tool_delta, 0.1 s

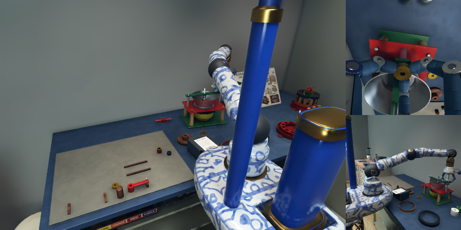R 301 493 1250, 0 100 1, -16 1 -99, 20, tips 0 -20 132, 15 9 132, -14 10 132. Base. Camera 686, 0 47 88, 100 0 0

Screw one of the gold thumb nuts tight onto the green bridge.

R499500500500500499485t500505497i494497496m505496496 B500500500
